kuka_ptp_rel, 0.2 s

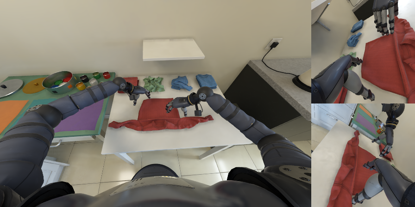R joints 29 46 -41 108 72 -66 -31, 463 -159 99, 0 0 -100, 34 94 0, 96, tips 15 -12 123, 21 101 126, 4 106 126, -13 106 122, -28 104 102. L joints 64 32 -80 83 76 -47 -12, 583 59 97, 0 0 -100, -51 86 0, 96, tips 15 12 123, 21 -105 125, 4 -107 126, -12 -107 122, -28 -104 103. Torso joints 740. Base. Camera 124 -5 663, 60 -4 -80, -7 -100 0

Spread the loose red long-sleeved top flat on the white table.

R: PTP_REL {A1 2.33, A2 -4.41, A3 -2.78, A4 -2.06, A5 -1.20, A6 -1.62, A7 -1.53}
L: PTP_REL {A1 -0.02, A2 -5.03, A3 0.13, A4 -5.47, A5 1.14, A6 0.00, A7 -3.68}
